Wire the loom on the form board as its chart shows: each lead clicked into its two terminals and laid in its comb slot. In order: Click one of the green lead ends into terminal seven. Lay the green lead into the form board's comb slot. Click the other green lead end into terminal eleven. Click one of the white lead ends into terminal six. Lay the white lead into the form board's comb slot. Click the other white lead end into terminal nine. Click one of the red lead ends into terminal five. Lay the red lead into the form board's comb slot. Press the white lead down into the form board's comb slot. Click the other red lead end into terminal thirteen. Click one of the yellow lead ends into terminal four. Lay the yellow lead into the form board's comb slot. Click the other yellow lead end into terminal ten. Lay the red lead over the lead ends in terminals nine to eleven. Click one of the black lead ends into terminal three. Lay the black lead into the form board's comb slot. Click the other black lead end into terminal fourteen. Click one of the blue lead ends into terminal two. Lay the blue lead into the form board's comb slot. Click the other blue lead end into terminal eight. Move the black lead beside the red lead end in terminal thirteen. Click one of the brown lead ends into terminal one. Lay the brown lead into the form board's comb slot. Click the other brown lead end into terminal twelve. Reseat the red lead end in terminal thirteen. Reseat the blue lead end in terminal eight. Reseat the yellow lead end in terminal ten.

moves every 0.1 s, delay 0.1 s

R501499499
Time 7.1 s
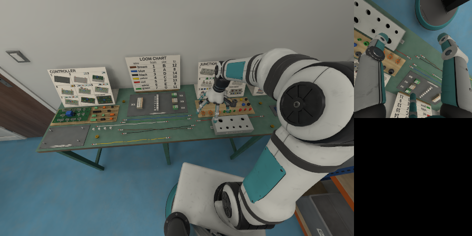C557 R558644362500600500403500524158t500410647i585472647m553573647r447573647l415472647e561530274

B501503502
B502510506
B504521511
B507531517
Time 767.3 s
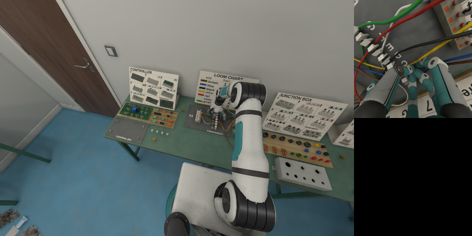C557 R585719403500600500524500597001t500492647i523492647m506505646r494507647l408470643e575586330

hold
hold
hold
hold
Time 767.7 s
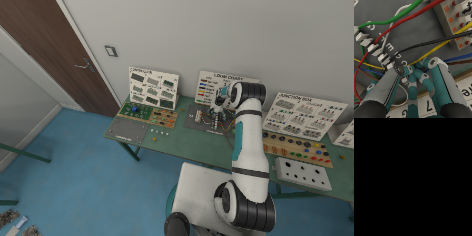C557 R585719403500600500524500597001t500492647i523492647m506505646r494507647l408470643e575586330

hold
hold
hold
hold
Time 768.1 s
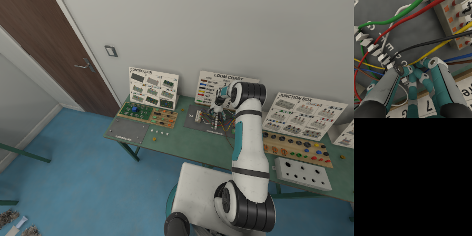C557 R585719403500600500524500597001t500492647i523492647m506505646r494507647l408470643e575586330

hold
hold
R498501499
R495501500
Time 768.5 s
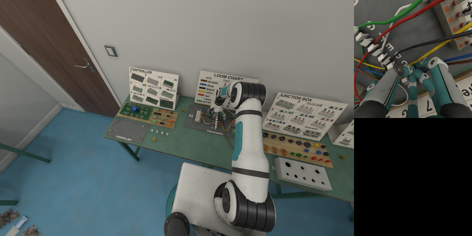C557 R585719403500600500524500597001t500492647i523492647m506505646r494507647l408470643e574586330

R492501500
R491501500
R491501501
R491501501
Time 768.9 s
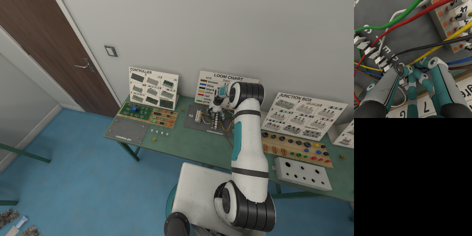C557 R581720404500600500524500597001t500492647i523492647m505505646r492507647l408470643e573587330

hold
R497500499500500500500
hold
hold
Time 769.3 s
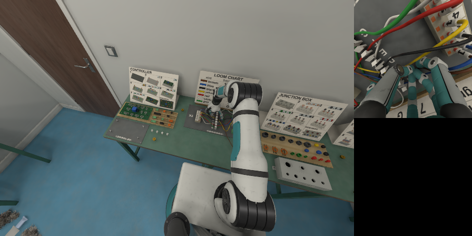C557 R580720405500600500525500597001t500492647i523492647m505505646r492507647l408470643e572587330

R501496498
R502491498
R502487498
R503484498
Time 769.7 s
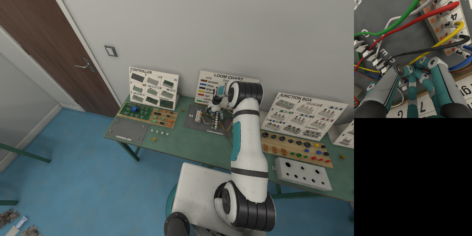C557 R580717404500600500524500597002t500492647i523492647m506506647r493507648l408470643e572585329

R503479499
R503473499
R502468499
R503467498500502500500
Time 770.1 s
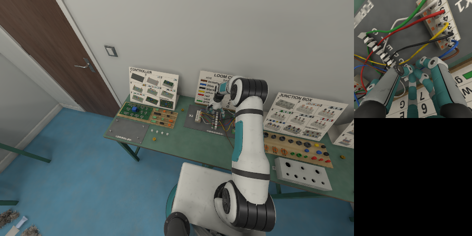C557 R581706404500600500524500597002t500492647i523492647m506506647r493508648l408470643e572577326

R507470496500508500500
R512474494500515500500
R517481491500526500500
R521487488499536500500
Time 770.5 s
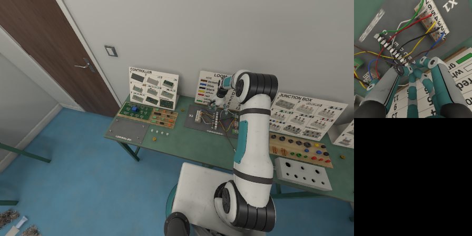C557 R586695402500600500546500589002t500492647i523492647m506506647r493508648l408470643e574570322

R522491487499540500500
R521492488500537500500
R513494491500523500500
R505497496
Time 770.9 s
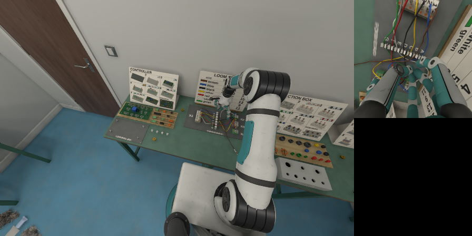C557 R593692398500600500582500558002t500492647i523492647m506506647r493508648l408470643e577566319

R501500499500501500500
R500500499
Ri503499500l507502503
hold
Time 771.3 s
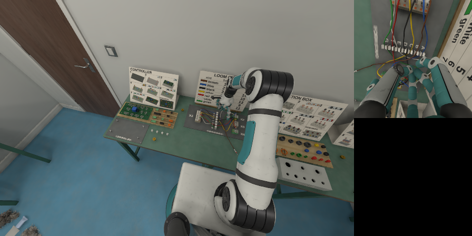C557 R594692398500600500583500555002t500492647i523492647m506506647r493508648l408470644e577566319

Ri503499500l508502503
Ri503499499l508503503
R501499499i503499499l508503503
Ri503499499l508503503
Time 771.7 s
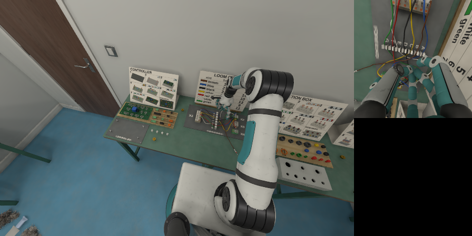C557 R594692398500600500583500555002t500492647i526491646m506506647r493508648l418473648e577566319

Ri504499500l507502502
Ri505499501l505502501
Ri505499501l504501501
Ri505498501l503501500
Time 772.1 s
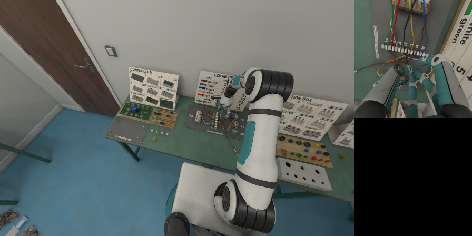C557 R594692398500600500583500555002t500492647i532490646m506506647r493508648l426476650e577566319

Ri505498500l503501500
Ri505498500l503501500
Ri505499500l503501500
R501500499500499500500i505498500l503501500
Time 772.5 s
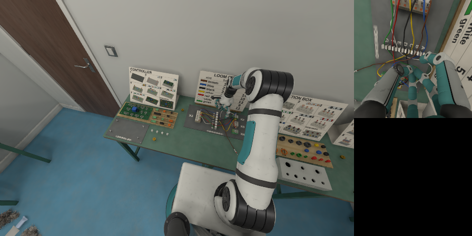C557 R594692398500600500583500555002t500492647i538488646m506506647r493508648l430477650e577566319

R503508499500492500500i506498500l503501500
R505516499500485500500i506498500l503501500
R506520499501482500500i506498500l503501500
R506520500501481500500i506498500l503501500
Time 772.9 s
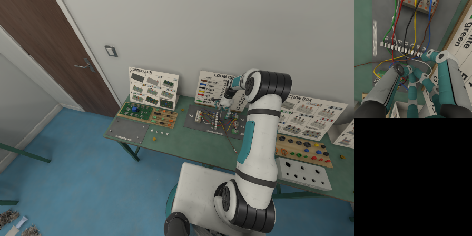C557 R595697398500600500574500567002t500492647i544486647m506506647r493508648l433478650e579570322

R505521499500481500500l503501500
R505519500500483500500
R504511499501489500500l502501500
Rl502501500
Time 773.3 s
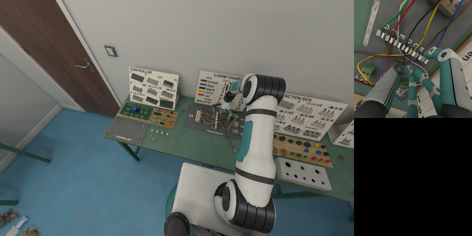C557 R597706398500600500554500584002t500492647i548484646m506506647r493508648l436479650e580575324

hold
Rl502500499
R500500500500501500500
R500507499500508500500l502500499
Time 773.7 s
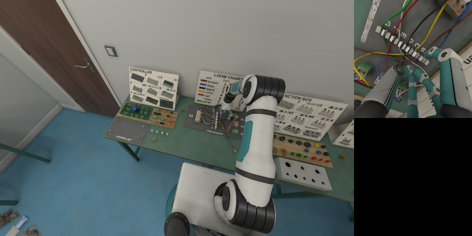C557 R597706398500600500553500585002t500492647i548484646m506506647r493508648l439480649e580575324

R500514497500515500500l503501499
R500516496500517500500
R500515497500516500500l503501499
R500512498500510500500l503501499
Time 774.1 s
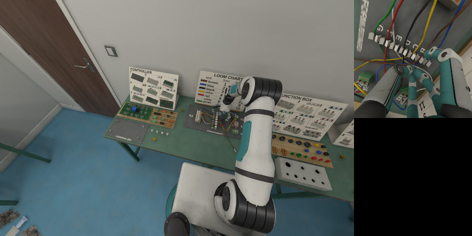C557 R597712398500600500569500572002t500492647i548484646m506506647r493508648l442481648e580579326

R500510498l503501499
R500507499501500500500l503501499
R500507499l503501499
R500506499
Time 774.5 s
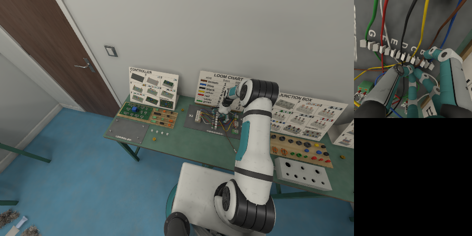C557 R597717397500600500573500568002t500492647i548484646m506506647r493508648l446482647e580582327

R501505499
R501505499
R501505498
hold
